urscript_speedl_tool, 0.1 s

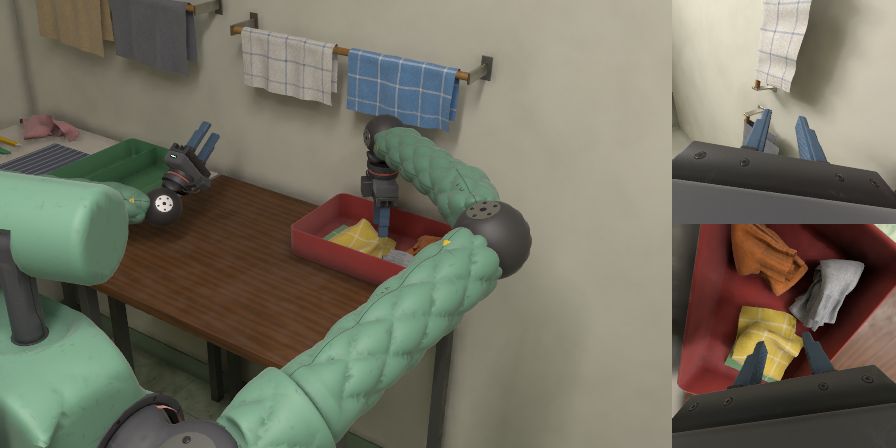R 110 808 1467, 0 100 -1, 13 0 -99, 50. L -280 675 1652, 44 -58 69, 31 82 48, 35. Camera 903, 1 48 88, 100 -2 0

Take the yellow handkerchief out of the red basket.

speedl(in_tool([0.016, 0.002, 0.039, 0.03, 0.03, 0.59]), a=5) # right
rq_move(140) # right
speedl(in_tool([0.000, 0.000, 0.000, 0.00, 0.00, 0.00]), a=5) # left
rq_move(174) # left
